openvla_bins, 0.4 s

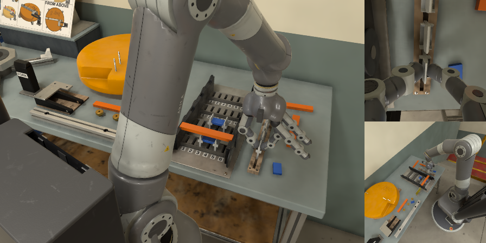R 228 61 899, 8 80 60, 92 17 -35, 2, tips 0 -14 177, 30 124 158, 0 11 179, -30 124 157. Base. Camera 672, 0 -78 -63

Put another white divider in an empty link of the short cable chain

128 126 126 128 128 128 0 128 127 127 128 124 131 128 128 127 128 125 130 128 128 128
